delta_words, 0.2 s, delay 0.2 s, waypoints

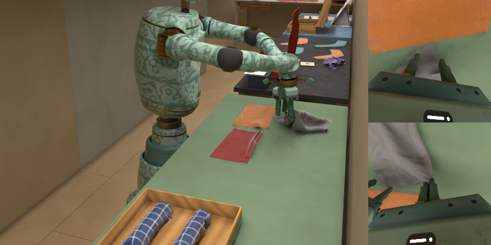R 442 619 1626, 15 99 0, 0 0 -100, 2. L 446 677 1802, 0 100 1, 67 0 74, 49. Base. Camera 1512, 0 38 93, 100 0 0

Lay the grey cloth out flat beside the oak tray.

R right 0 close 2 L left 2 down 9 near 8 cw 4 tipright 1 B500501500
